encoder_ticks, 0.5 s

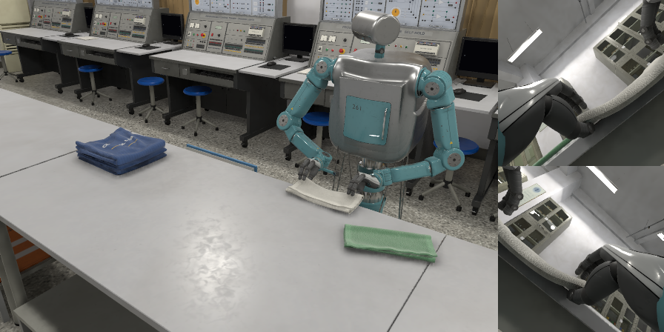R joints 27 31 -78 99 -81 -69 111, 476 -91 825, 88 9 -47, 47 5 88, 33, tips 15 20 125, 21 68 125, 4 68 125. L joints 2 22 -44 101 -101 -45 112, 474 116 826, 88 -6 -47, -47 4 -88, 31, tips 15 -22 124, 21 -68 125, 4 -68 125. Torso joints 285. Base. Camera 1802 674 1598, -71 -56 -42, -62 79 0
2352,2400,1160,3178,1125,1258,3308,33,15,20,125,21,68,125,4,68,125,2072,2302,1544,3200,902,1534,3321,31,15,-22,124,21,-68,125,4,-68,125,285,0,0,2048

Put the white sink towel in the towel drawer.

2346,2399,1156,3168,1116,1254,3319,15,15,31,125,21,60,125,4,58,125,2070,2303,1537,3190,890,1524,3336,15,15,-29,124,21,-58,125,5,-58,125,285,0,0,2048
